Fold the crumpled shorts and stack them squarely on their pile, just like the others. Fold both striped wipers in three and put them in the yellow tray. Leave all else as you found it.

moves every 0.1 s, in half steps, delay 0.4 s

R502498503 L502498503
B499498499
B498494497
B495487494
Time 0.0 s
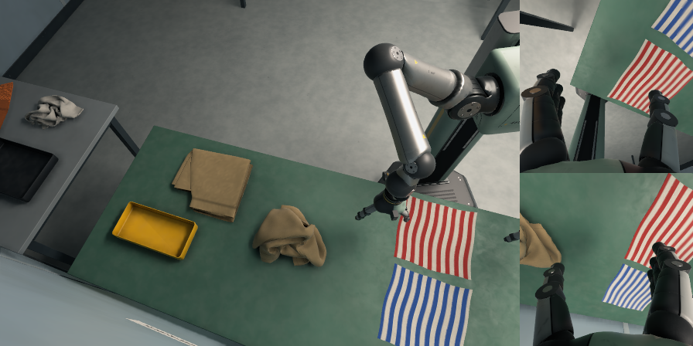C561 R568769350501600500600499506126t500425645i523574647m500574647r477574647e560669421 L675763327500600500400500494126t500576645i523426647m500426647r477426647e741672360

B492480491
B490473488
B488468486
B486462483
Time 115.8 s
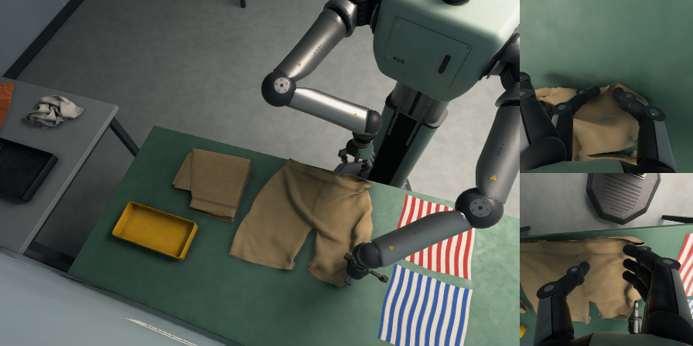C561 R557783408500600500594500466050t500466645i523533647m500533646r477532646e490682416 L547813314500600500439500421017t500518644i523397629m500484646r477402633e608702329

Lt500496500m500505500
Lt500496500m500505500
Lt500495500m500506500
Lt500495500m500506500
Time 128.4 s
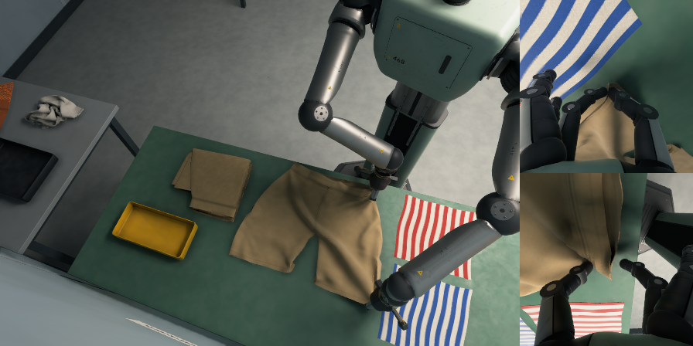C561 R577810392500600500534500594040t500470645i523602629m500528647r477603629e515699405 L562805287500600500406500466000t500511645i523422645m500495646r477422645e613692322

hold
Rt500505500m500495500
Rt500504500m500495500
Rt500504500m500495500
Rt500504500m500495500
Rt500504500m500495500
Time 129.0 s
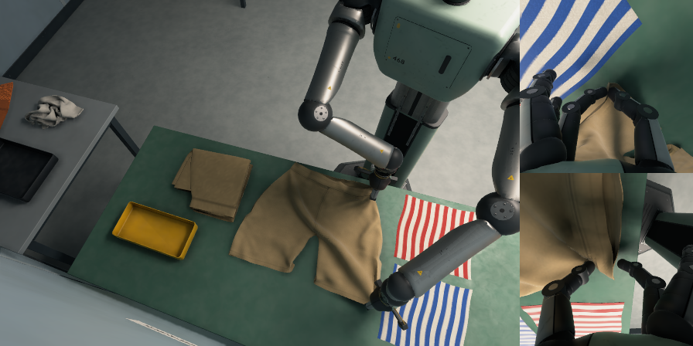C561 R577810392500600500535500594032t500474645i523602629m500524647r477603629e515699405 L561805287500600500406500466000t500511645i523422645m500495646r477422645e613692322

Rt500504500m500495500
Rt500504500m500495500
Rt500504500m500495500
Rt500505500m500495500
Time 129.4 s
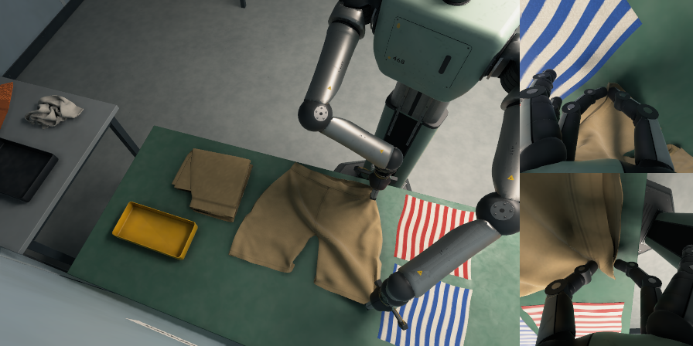C561 R577810392500600500534500594022t500478645i523602629m500518647r477603629e515699405 L561805287500600500406500466000t500511645i523422645m500495646r477422645e613692322

Rm500495500
Rt500505500m500494500
Rt500505500m500494500
Rt500505500m500494499
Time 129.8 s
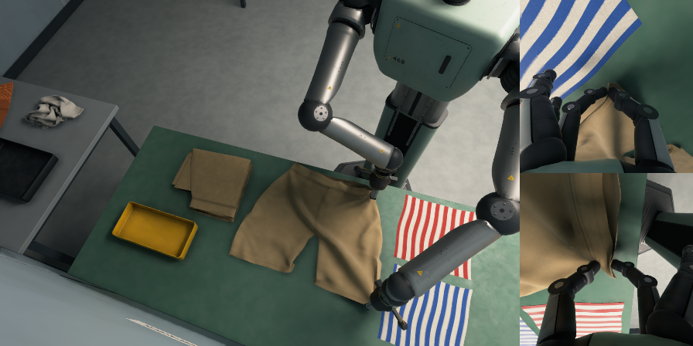C561 R577810392500600500534500594013t500482645i523602629m500513647r477603629e515699405 L561805287500600500406500466000t500511645i523422645m500495646r477422645e613692322

Rt500505500m500494499
Rt500506500m500493499
Rt500506499
Rt500507497m500490495r500499501
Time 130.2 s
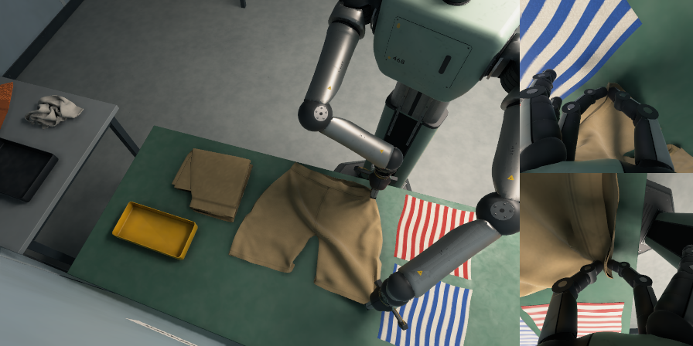C561 R577810392500600500534500594003t500487645i523602629m500508647r477603629e515699405 L562805287500600500406500466000t500511645i523422645m500495646r477422645e613692322

Rt500518491i500496504m500473485r500495504
Rt500528484i500494505m500461472r500494505
Rt500530482i500494505m500457468r500494505
Ri500494505r500494505
Ri500494505r500494505
Ri500493505r500493505
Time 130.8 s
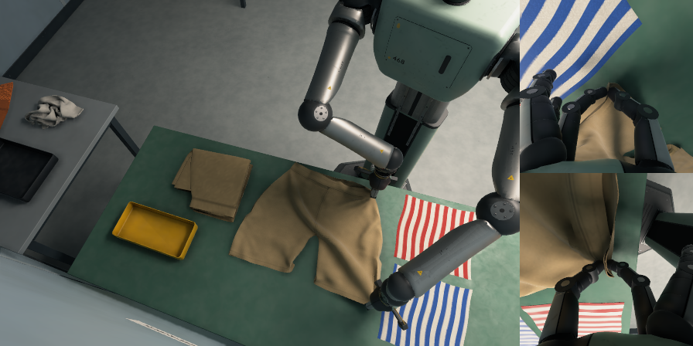C561 R577810392500600500534500594000t500488646i523601630m500506648r477600631e515699405 L561805287500600500406500466000t500511645i523422645m500495646r477422645e613692322

Rr500493504
Ri500496502r500493504
Ri500495503r500493504
Ri500494503r500493504
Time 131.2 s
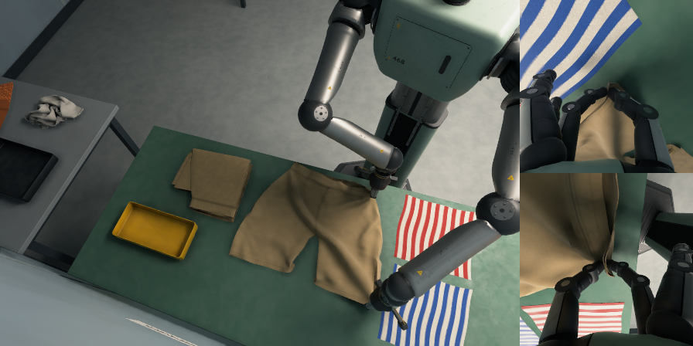C561 R577810392500600500534500594000t500489646i523594637m500506648r477593637e515699405 L561805287500600500406500466000t500511645i523422645m500495646r477422645e613692322

Ri500494504r500494503
Ri500495503
Ri500496502r500497501
Ri500499500r500497501
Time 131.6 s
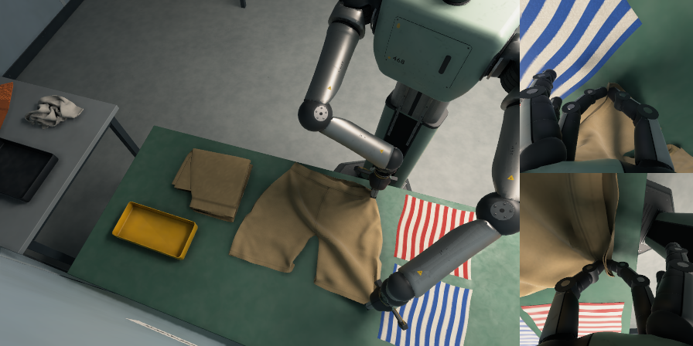C561 R577810392500600500534500594000t500489646i523587641m500506648r477585642e515699405 L561805287500600500406500466000t500511645i523422645m500495646r477422645e613692322

hold
Ri500499500
Ri500497501
hold
Ri500498501
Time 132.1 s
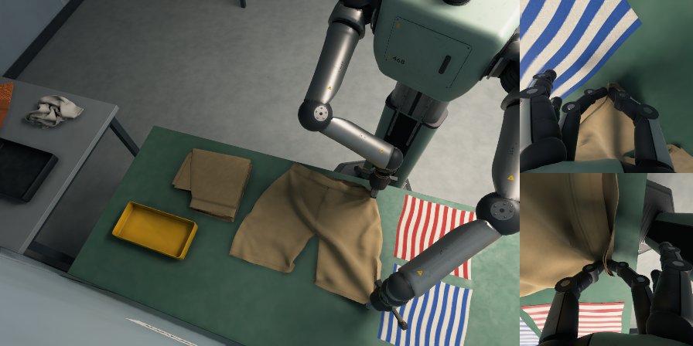C561 R577810392500600500534500594000t500489646i523581644m500506648r477578645e515699405 L561805287500600500406500466000t500511645i523422645m500495646r477422645e613692322

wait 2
R500492504500506500500 L500486504499502503500
R500484504502512499500 L500474504496504505500
R499476503503516498500 L499462505494506506500
R498470504504520500500 L496454509493508507500
R493466507504524500500 L491448512491510508500
R489466509506526499500 L487446513491510508500
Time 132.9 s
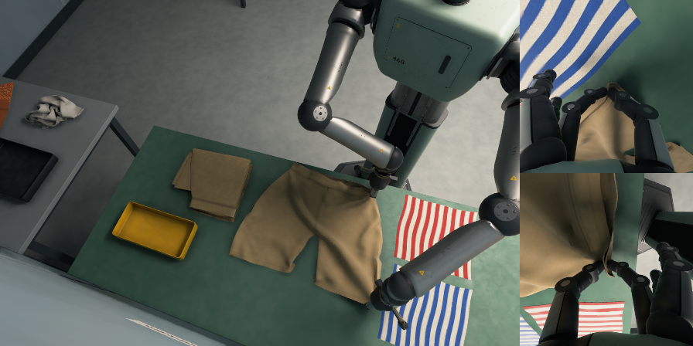C561 R577809392500600501537499593000t500489646i523578645m500506648r477577645e515699405 L561803287499600499406499467000t500511645i523422645m500495646r477422645e615691321

R488466507506526499500 L482448516491508508500
R487466510506526499500 L477448516491508508500
R483468510507526500500 L474450516491510508500t500473484
R481468511507526500500 L468448517491510508500
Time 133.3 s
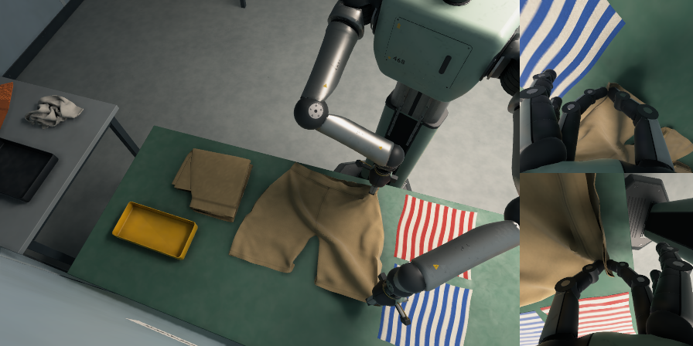C561 R576803392501600504551496586000t500489646i523578645m500506648r477577645e512697406 L560794288493600493404492473000t500511645i523422645m500495646r477422645e624686316

R477470512507526500500e476470503 L466452521490508506500e492476495
R476470515507526500500e477458497 L460454522490508506500
R473470514508526502500e474468504 L456456524491510508500
R472472515508526502500e471480513 L454458524491510508500
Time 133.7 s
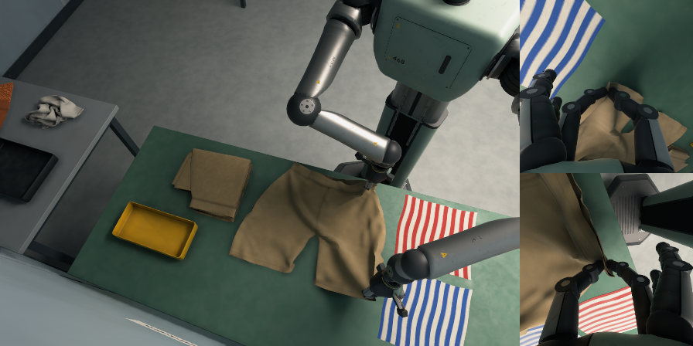C561 R573796394503600509567491573000t500489646i523578645m500506648r477577645e507695408 L555783291487598487403484481000t500510645i523422645m500495646r477422645e630680314

R470474516507524500500e468482517 L452460525490508506500
R467476518508524502500e469472514 L448462527488508507500
R467478518508526502500e471462510 L445468529488510507500
R465480516508526502500e470470516 L442468528490510506500
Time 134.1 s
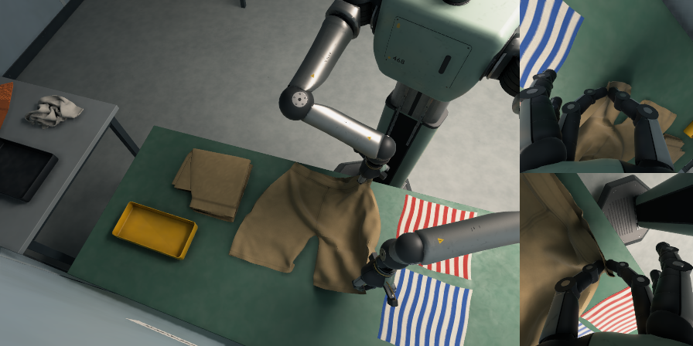C561 R567790396505599513580488558000t500489646i523578645m500506648r477577645e502688409 L546773295480596481403478489000t500510645i523422645m500495646r477422645e629676313

R464482517508526502500e468482524 L439470530489508505500
R460482519508526505500 L438474529487508506500
R461484521508524505500 L436480530490508503500
R461488521507524503500 L434482531494508501500
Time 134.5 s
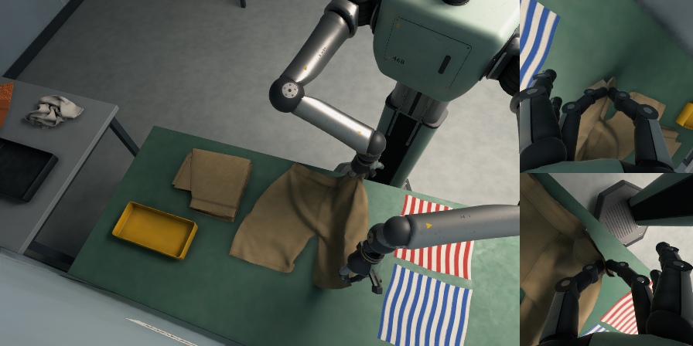C561 R560785400507598518590486541000t500489646i523578645m500506648r477577645e496682412 L534766300474593474404472497000t500510645i523422645m500495646r477422645e624673314

R459490521503524505500 L433484532496508500500
R456490520501526506500 L431486533495508499500
R459492521501526506500 L431490533496508498500
R459496521503526505500 L430492531496508498500
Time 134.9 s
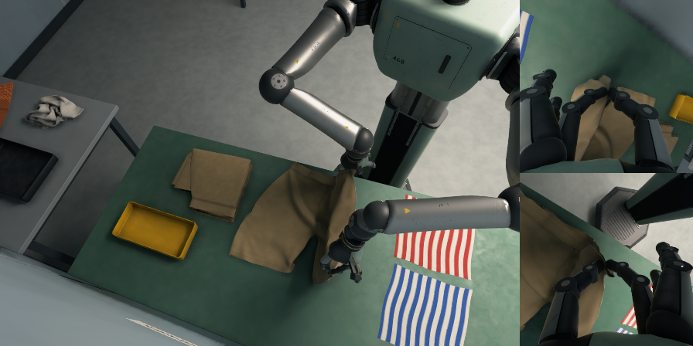C561 R552781403508597522596487523000t500489646i523578645m500506648r477577645e489679417 L520761306470590470405470505000t500510645i523422645m500495646r477422645e613672317

R460498519503524505500 L432496530496508498500
R460500519501524506500 L433500529496508498500
R464502517501522506500 L438504526496508498500
R468502517503520505500 L445504522497508499500
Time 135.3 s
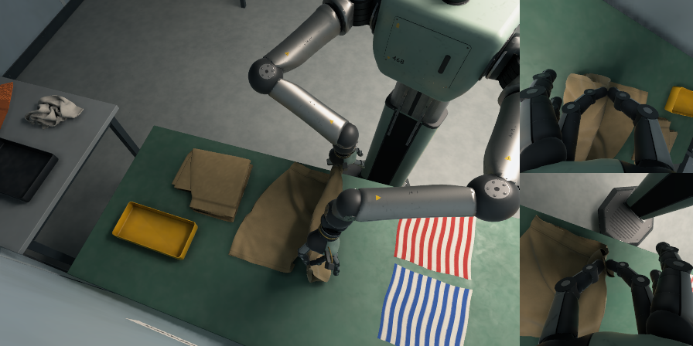C561 R542780408509597522599490503000t500489646i523578645m500506648r477577645e482677425 L504759313469590469405471512000t500510645i523422645m500495646r477422645e599671323

R478502514503516505500 L460502515497506499500
R486502508502510503500 L474502511
R493500504501506502500 L490500506
L499500503
